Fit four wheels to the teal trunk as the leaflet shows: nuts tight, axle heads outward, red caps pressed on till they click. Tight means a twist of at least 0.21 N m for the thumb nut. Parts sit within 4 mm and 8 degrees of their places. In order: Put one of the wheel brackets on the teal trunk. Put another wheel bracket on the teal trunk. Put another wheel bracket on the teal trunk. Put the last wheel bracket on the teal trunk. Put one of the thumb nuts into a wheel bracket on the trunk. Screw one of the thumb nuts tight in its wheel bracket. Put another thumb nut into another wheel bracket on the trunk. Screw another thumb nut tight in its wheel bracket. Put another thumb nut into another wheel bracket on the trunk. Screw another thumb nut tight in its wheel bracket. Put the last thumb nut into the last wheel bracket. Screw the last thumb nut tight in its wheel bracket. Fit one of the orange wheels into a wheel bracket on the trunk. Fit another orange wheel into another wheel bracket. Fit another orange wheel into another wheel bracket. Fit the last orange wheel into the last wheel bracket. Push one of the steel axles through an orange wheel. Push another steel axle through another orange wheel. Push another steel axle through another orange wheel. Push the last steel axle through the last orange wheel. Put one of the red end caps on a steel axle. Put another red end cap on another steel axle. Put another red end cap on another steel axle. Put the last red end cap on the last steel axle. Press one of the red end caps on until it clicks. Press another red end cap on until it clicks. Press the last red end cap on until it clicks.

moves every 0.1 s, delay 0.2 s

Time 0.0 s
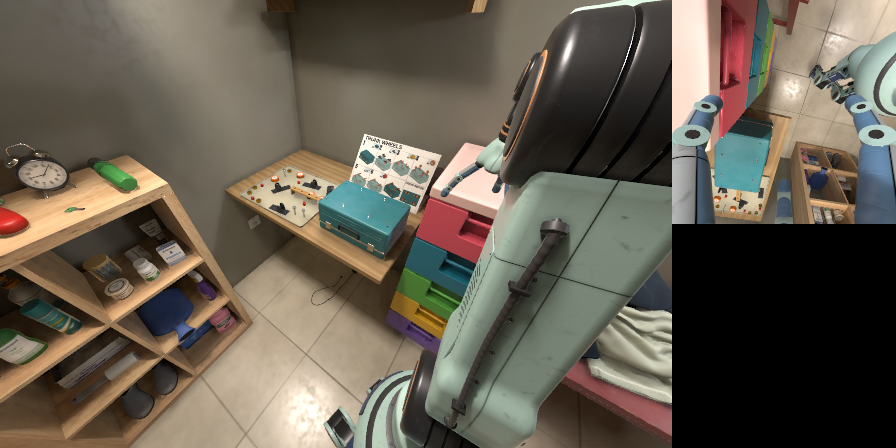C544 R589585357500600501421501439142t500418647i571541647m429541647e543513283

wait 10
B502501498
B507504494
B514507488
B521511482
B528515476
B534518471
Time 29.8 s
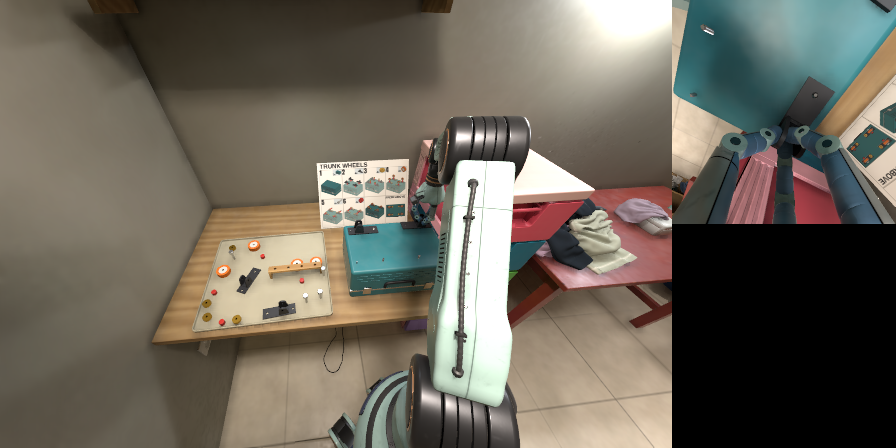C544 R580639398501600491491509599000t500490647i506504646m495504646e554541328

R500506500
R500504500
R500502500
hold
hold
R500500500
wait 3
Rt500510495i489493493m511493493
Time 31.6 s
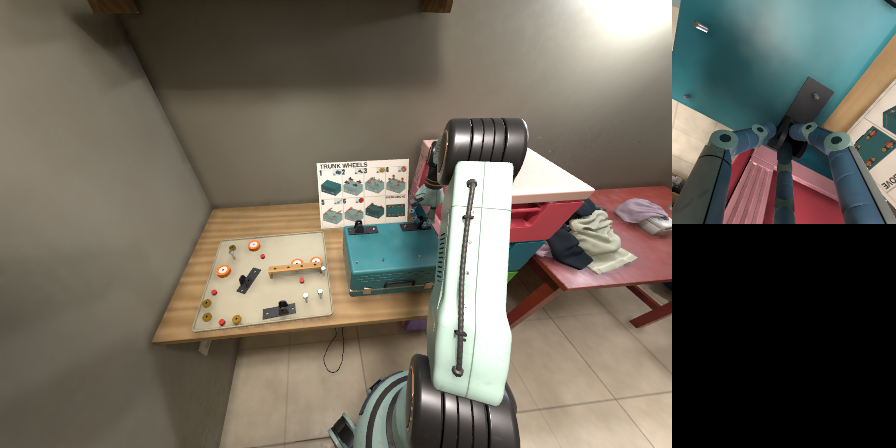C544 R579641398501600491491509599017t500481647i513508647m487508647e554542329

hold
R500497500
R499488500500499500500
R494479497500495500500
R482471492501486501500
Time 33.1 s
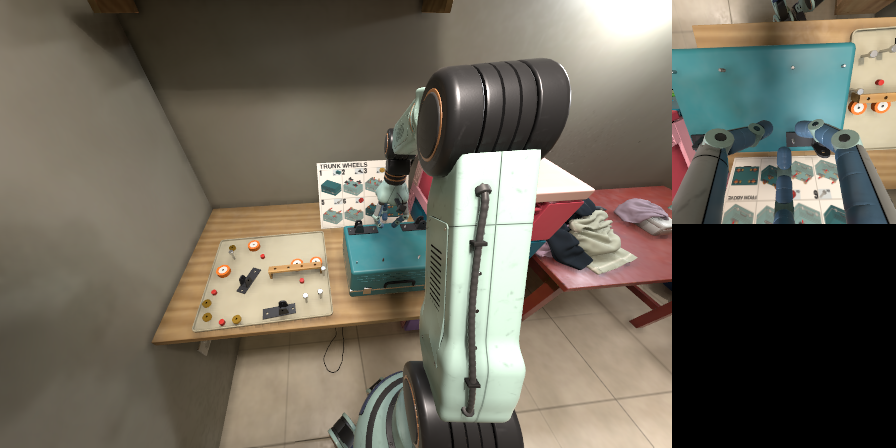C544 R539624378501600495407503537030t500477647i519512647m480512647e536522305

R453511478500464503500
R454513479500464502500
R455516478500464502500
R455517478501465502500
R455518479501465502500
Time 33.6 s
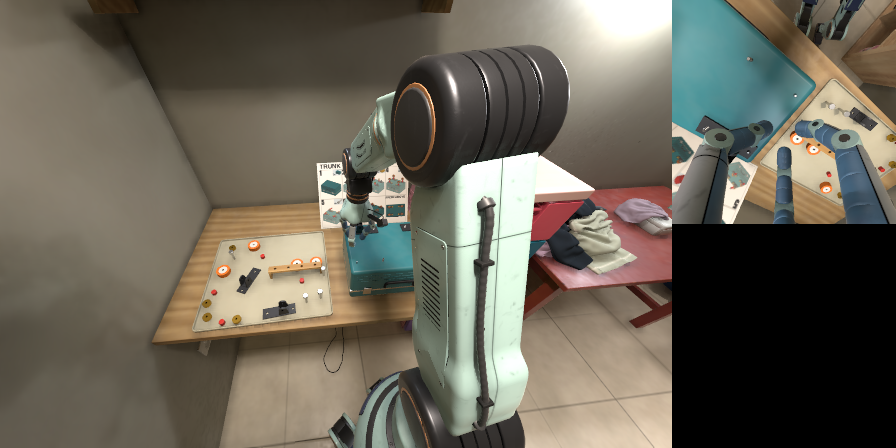C544 R515630367501600497403500475030t500477647i519512647m480512647e528519298

R456520479500466502500
R456522479500466502500
R457524479501467502500
R458525480501468501500
R459526481500470501500
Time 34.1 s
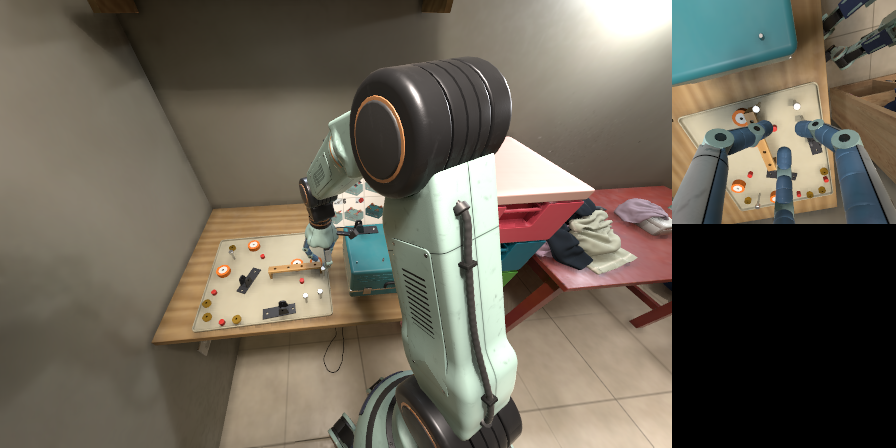C544 R488642353501600498445499416030t500477647i519512647m480512647e519521297

R460528481500471501500
R461530481500472501500
R463531483500475501500
R466531485501478502500
R473528487501483502500
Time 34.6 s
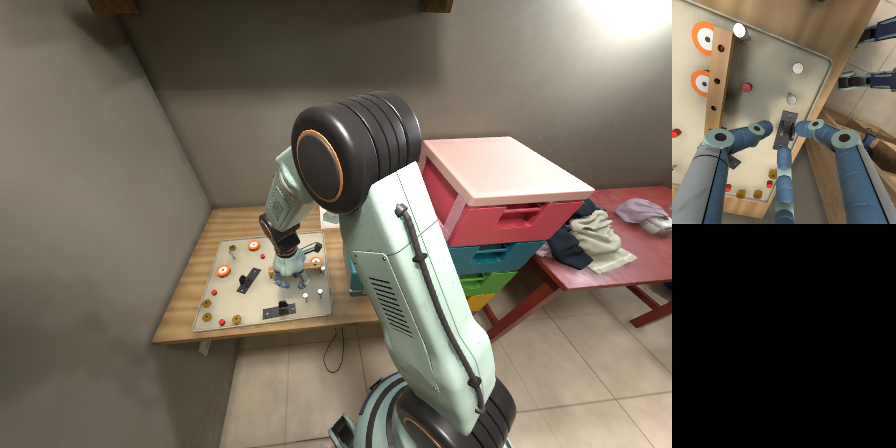C544 R465657343501600499499499400030t500477647i520512647m480512647e505528301

R484524492500490501500
R493517497
R498508500500499501500
hold
hold
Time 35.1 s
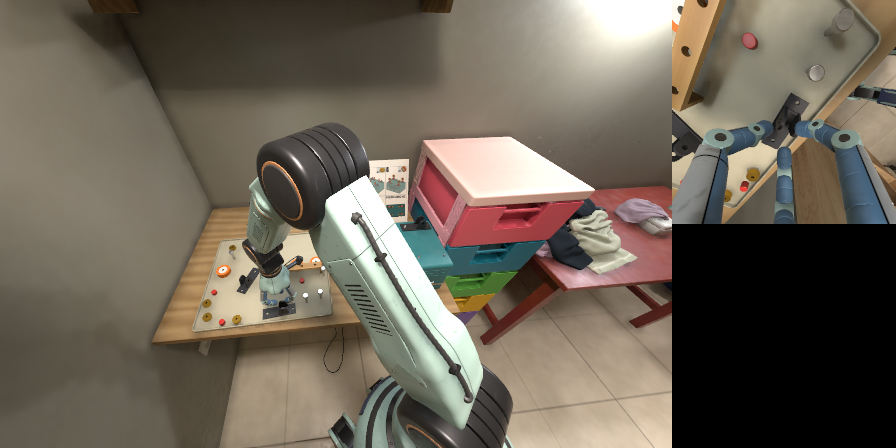C544 R455670338500600500521500402030t500477647i520512647m480512647e494537304

hold
hold
R499508500
R498516500500500499500
R497518501
R498516501
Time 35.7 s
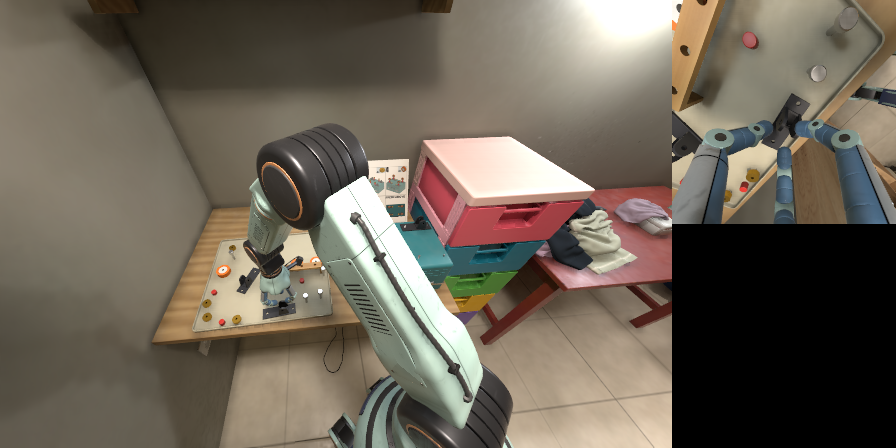C544 R455670338500600500521500402030t500477647i520512647m480512647e493538305

R500513500
R501511499
R500506499
R500502500
hold
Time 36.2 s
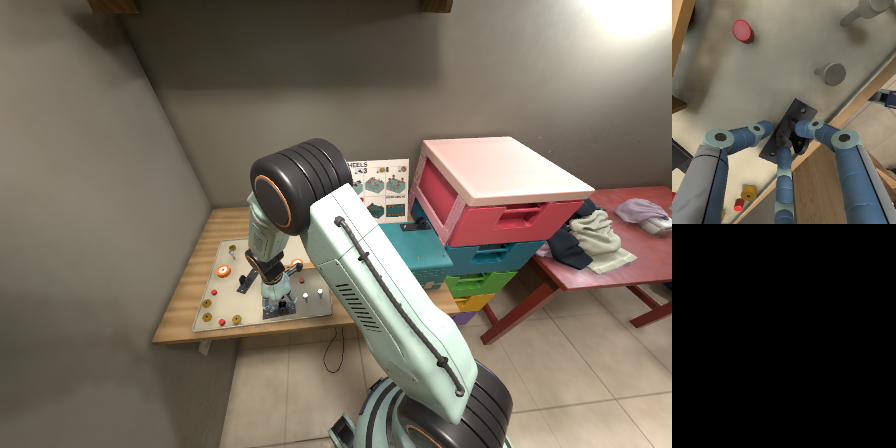C544 R454679338501600500522500402030t500477647i520512647m480512647e489544308

hold
Rt500506500i495497500m505497500
hold
Rt500506500i495497500m505497500
Rt500506500i495497500m505497500
Rt500506500i495497500m505497500
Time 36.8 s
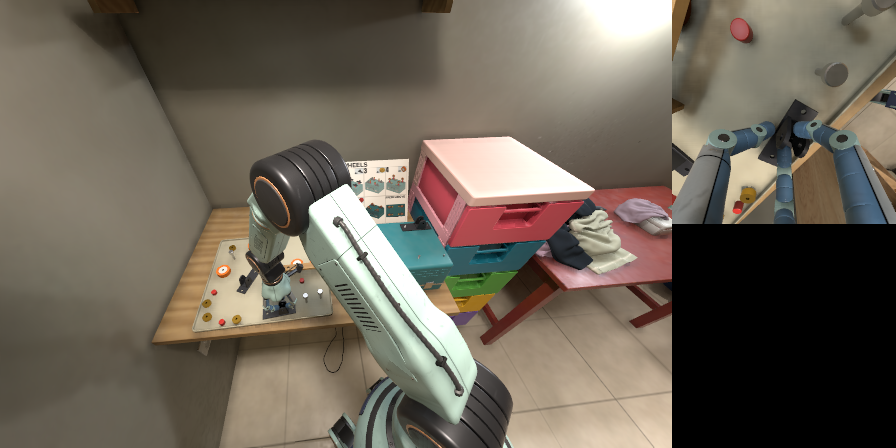C544 R454680338501600500522500402023t500481647i517510647m483510647e489544308

Rt500506500i495497500m505497500
Rt500506499i495496499m505497499
Rt500506499i495496499m505496499
Rt500501499i499499499m505496499
Rm505496499
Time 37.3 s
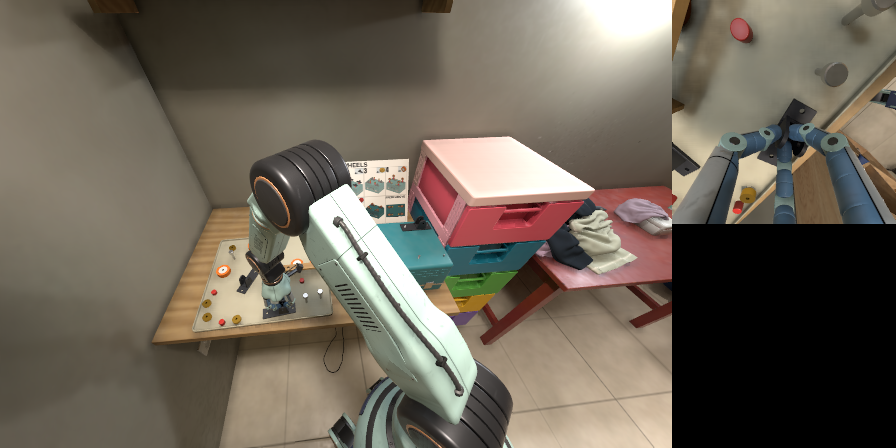C544 R454680338501600500522500402009t500488647i511507647m489507647e489544308

Rt500500499m506496499
Rt500506498i495496498m505496497
Rt500512495i488492493m511493492
Rt500517491i482489488m517489486
R500499500t500517491i482489488m517488487
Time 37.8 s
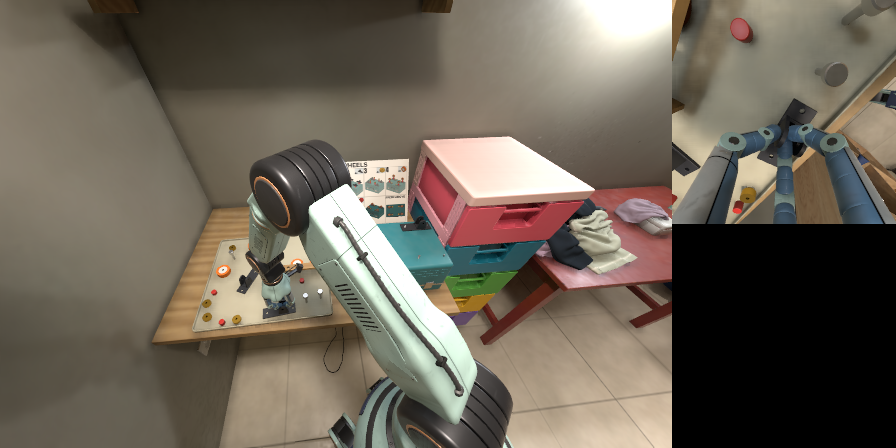C544 R454680338500600500522500402006t500488647i510506647m493505648e489544308

R500490500i483489488
R501479500500502500500
R504470501500508500500
R508464503500516500500
R516459506499529500500
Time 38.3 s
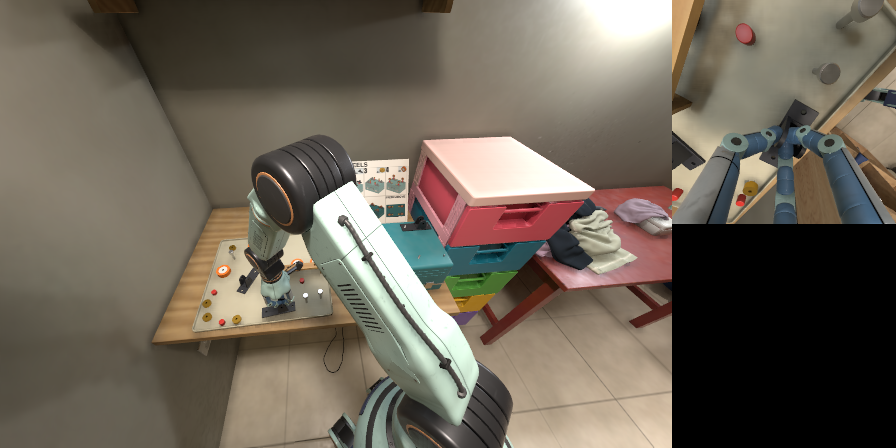C544 R454675338500600500520500402000t500490647i506505645m495505646e491541307

R523458507499540500500
R527461509499546499500
R530465510499548498500
R531471510499549498500
R532475511500549499500
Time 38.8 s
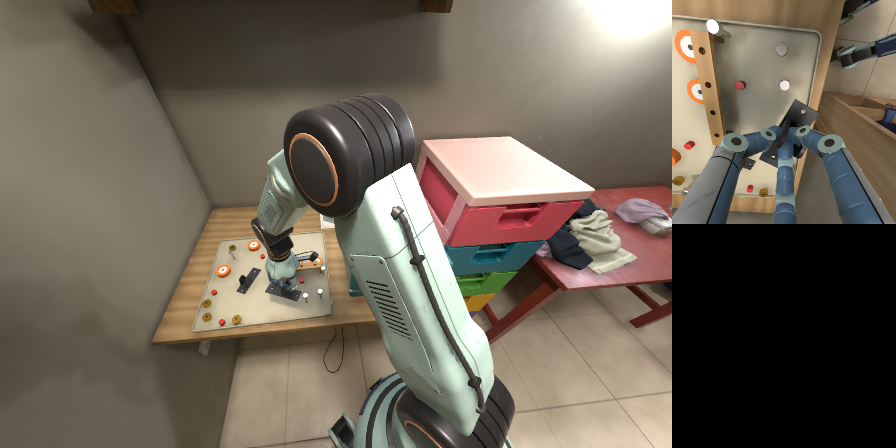C544 R464654341500600499461499408000t500490647i506505645m495505646e505527300

R533477511500549498500
R533480511499548498500
R533482511499548498500
R534484511499548498500
R535485511499548498500
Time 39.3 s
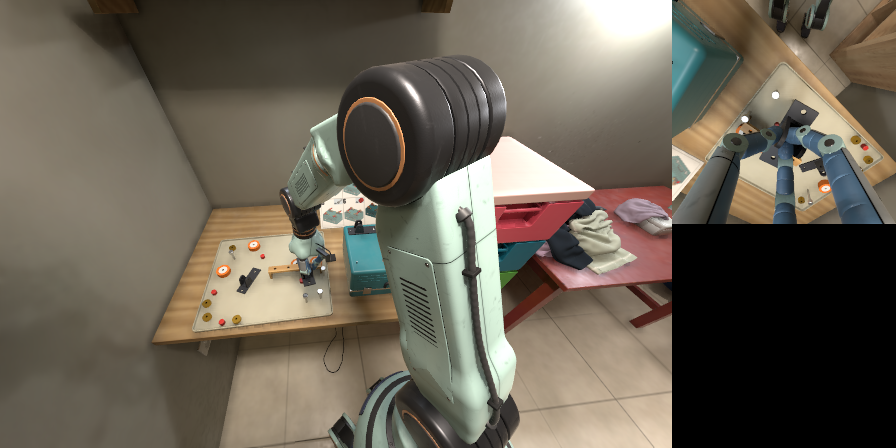C544 R482640347500600498403499477000t500490647i506505645m495505646e518520294

R536487512499548497500
R537488512499548496500
R537490513498548496500
R540491514498548496500
R543493514498546496500
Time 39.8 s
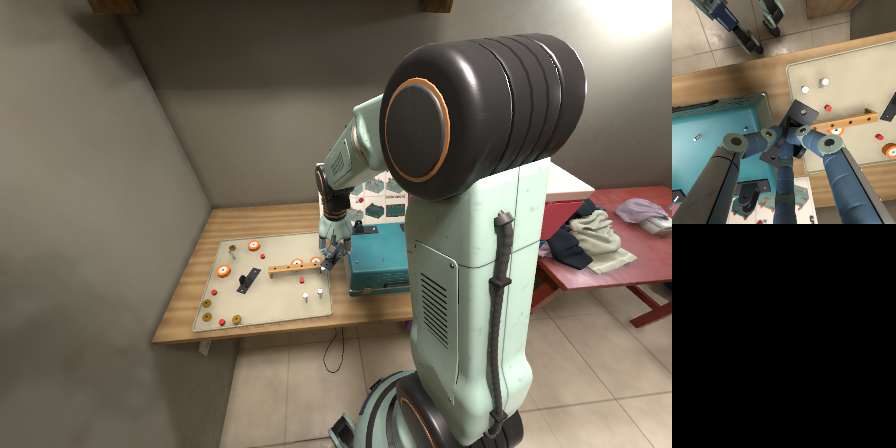C544 R502632353501600496423503564000t500490647i506505645m495505646e526517291

R544498514498534497500
R540504513499520498500
R527510509500510498500
R510514503
R502511500
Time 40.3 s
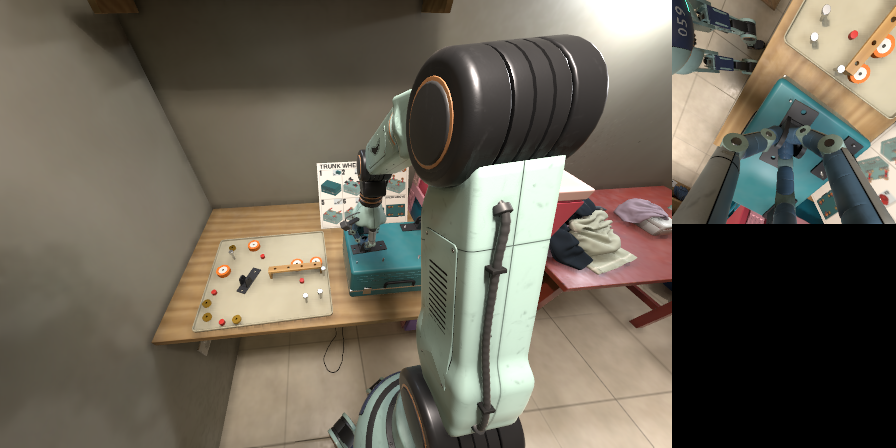C544 R523629360500600491481509598000t500490647i506505645m495505646e531518296

hold
R500500500501500500500
hold
hold
hold
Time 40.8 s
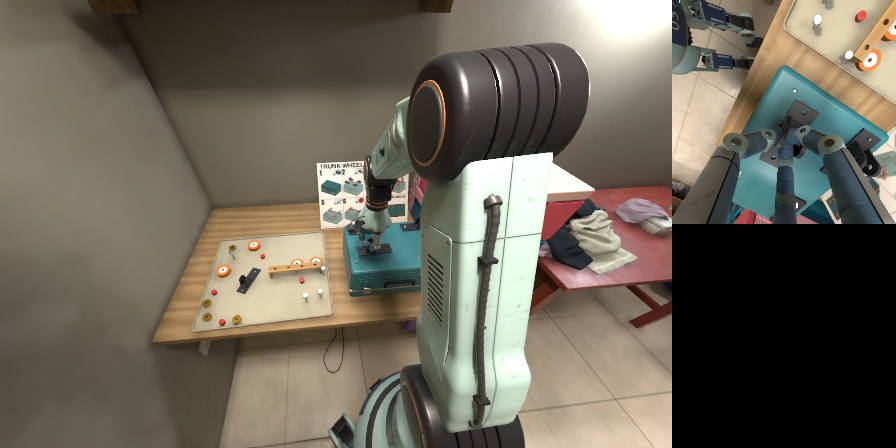C544 R528634362501600492487508599000t500490647i506505645m495505646e532519298

hold
R499500499
R498501497500501500500
R498502496
R498502496499501500500
R498502495
R498502495500501500500
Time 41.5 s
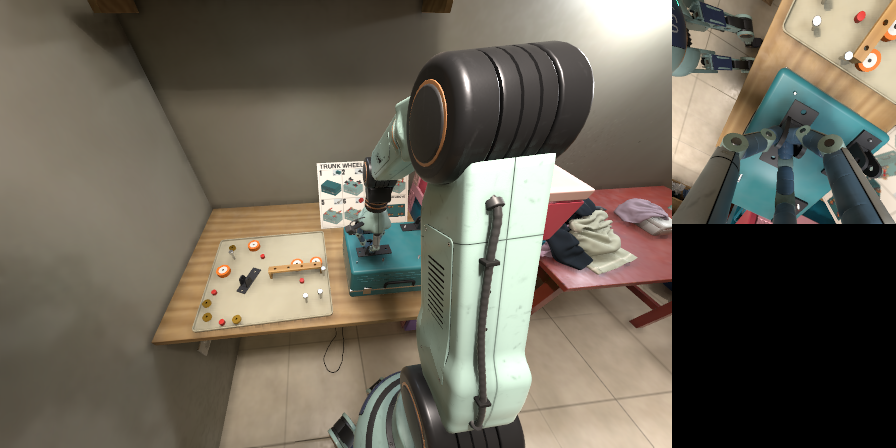C544 R527634361501600492488508599000t500490647i506505645m495505646e531519298

R497502496
R497501496500501500500
R498501495
R498502495500501500500
R498503496
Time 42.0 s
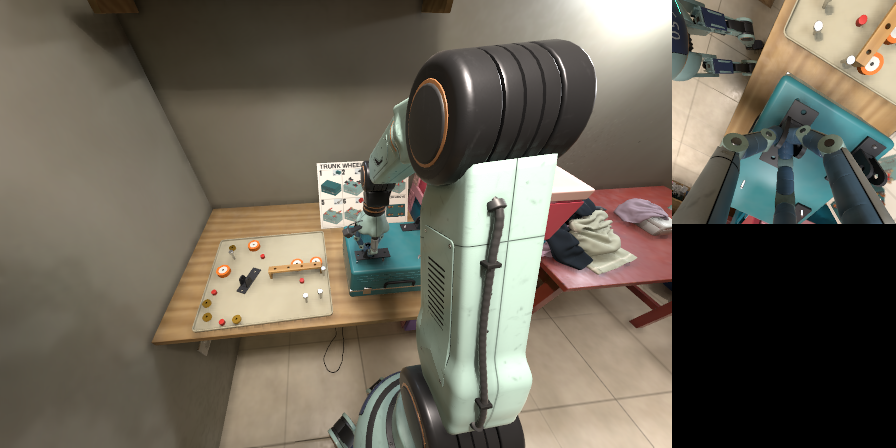C544 R526635358501600491489509599000t500490647i506505645m495505646e531518297

R498503496499501500500
R498503497
R499504498500501500500
R499505499
R500505499
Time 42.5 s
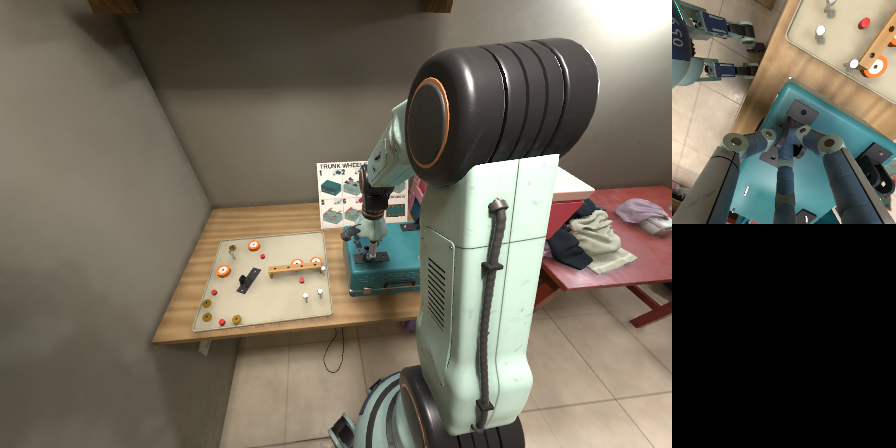C544 R525637356501600491491509599000t500490647i506505645m495505646e531518296

R500506500
R500506500
R500505500
R501505500
R501504500
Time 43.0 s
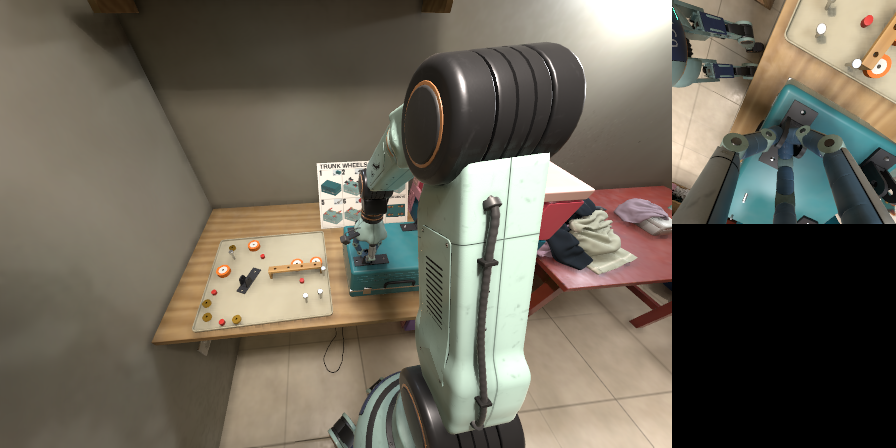C544 R525640356501600491492509599000t500490647i506505645m495505646e530519298

R500502500
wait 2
Rt500508496i491494495m508494494
Rt500499500i499500500m501500500
Rt500498500i502501500m498501500
Rt500496500i504502500m497502500
Rt500490500i509504500m490505500
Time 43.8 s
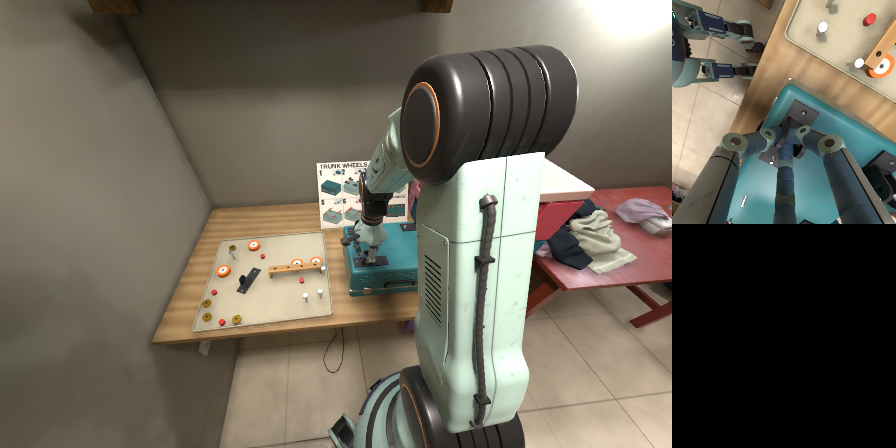C544 R525641356501600491492509599003t500489647i507506646m494506646e530519299

Rt500486499i511505500m487506500
Rt500490500
Rt500497500i506503501m493502501
hold
Rm499500500
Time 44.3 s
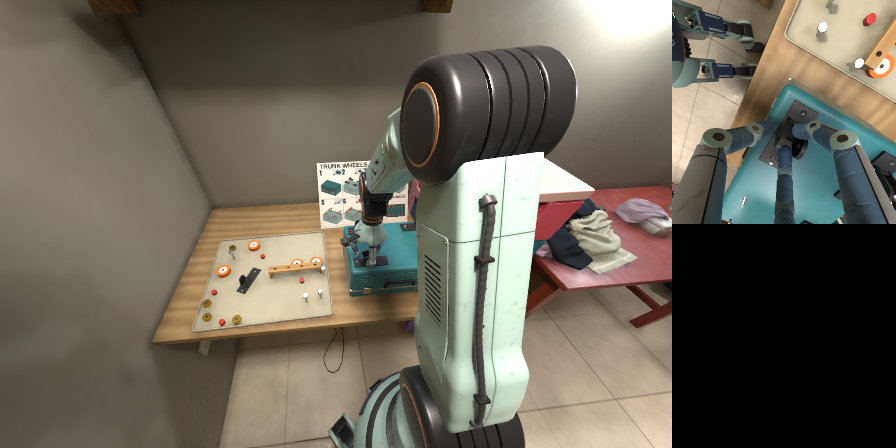C544 R525641356501600491492509599028t500475647i518511646m482512646e530520299

R500495500
R499485500500501500500
R491476500500506500500
R478471501501515499500
R466473502501522498500
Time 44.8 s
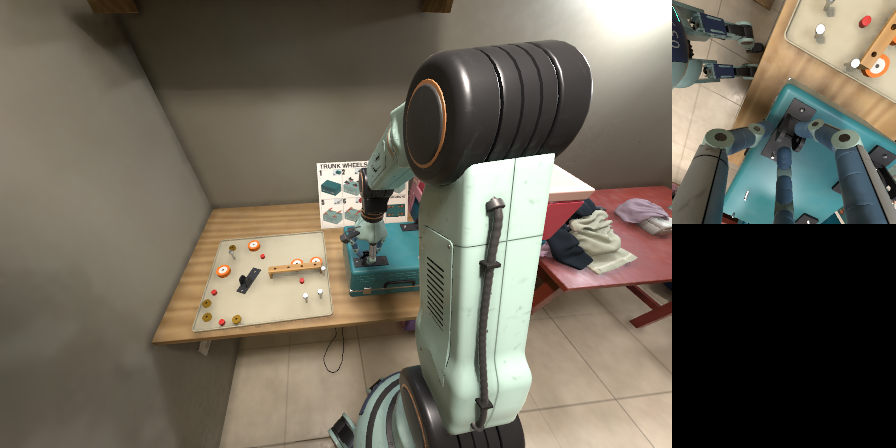C544 R525638356501600491492509599029t500477647i519512647m480512646e531519297

R456479503501527498500
R451487504502528498500
R448494504502529498500
R448501503501528499500
R447505503501528499500
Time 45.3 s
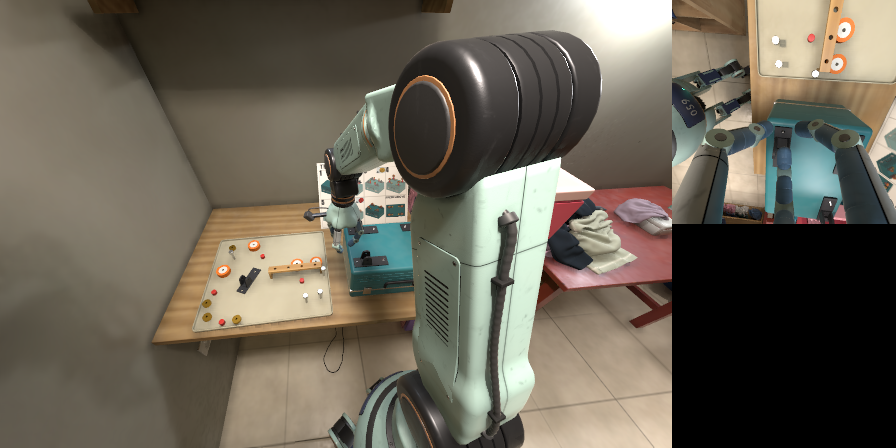C544 R502625357501600494538505592029t500477647i519512647m480512646e527517291

R447509503502528499500
R449512503502527499500
R450515503502526500500
R449517503502526500500
R451519503502524500500
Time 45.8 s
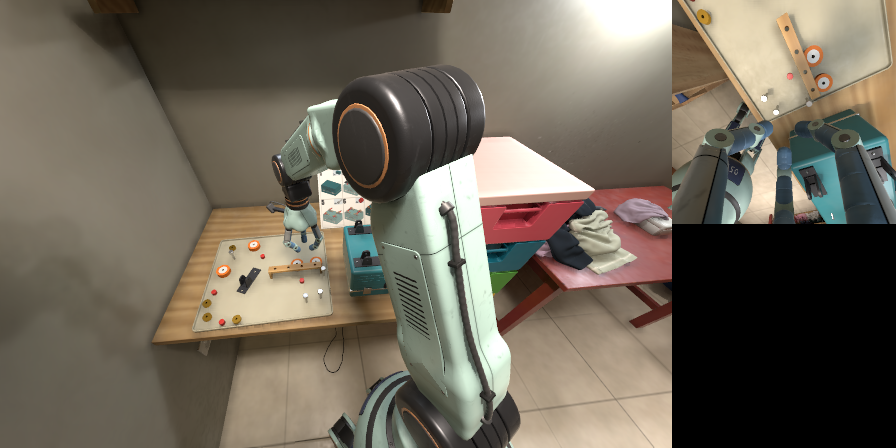C544 R476629358502600496577502564029t500477647i519512647m480512646e516522298

R452522503502524500500
R453524503501523500500
R454525503501522501500
R455527503502521501500
R456529503502521500500
